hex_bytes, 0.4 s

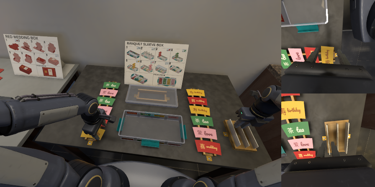R 487 556 274, 0 100 0, 99 0 -12, 20. L -198 577 256, 0 100 0, -27 0 -96, 62. Base. Camera 655, 0 76 65, 100 0 0

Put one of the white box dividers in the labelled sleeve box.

7A18099EC7E6800800D268008008008008008006EA800800800
